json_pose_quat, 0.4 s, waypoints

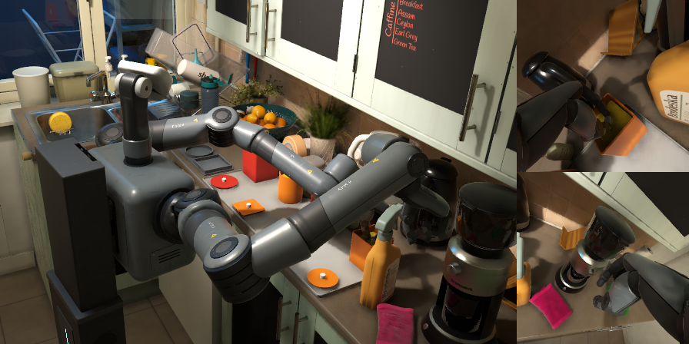R 401 -551 1215, 0 0 -100, 82 -57 0, 8, tips 17 29 123, 25 63 125, 6 44 75, -13 41 66. L 588 -285 1009, 0 -1 -100, -92 39 0, 1, tips 16 -33 123, 24 -57 125, 6 -45 63, -14 -43 56. Base. Camera -444 -1088 1826, 55 70 -45, 80 -60 4
{"right": {"position": [0.401, -0.551, 1.215], "rotation": [0.000, -0.886, -0.465, -0.001], "gripper": 0.008, "thumb": [0.017, 0.029, 0.123], "index": [0.025, 0.063, 0.125], "middle": [0.006, 0.044, 0.075], "ring": [-0.013, 0.041, 0.066]}, "left": {"position": [0.588, -0.285, 1.009], "rotation": [0.003, 0.550, -0.835, 0.002], "gripper": 0.001, "thumb": [0.016, -0.033, 0.123], "index": [0.024, -0.057, 0.125], "middle": [0.006, -0.045, 0.063], "ring": [-0.014, -0.043, 0.056]}, "base": [0.000, 0.000, 0.000]}

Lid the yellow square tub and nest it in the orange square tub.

{"right": {"middle": [0.006, 0.044, 0.074]}, "left": {"position": [0.588, -0.286, 1.021], "gripper": 0.006, "thumb": [0.016, -0.030, 0.123], "index": [0.025, -0.061, 0.125]}}
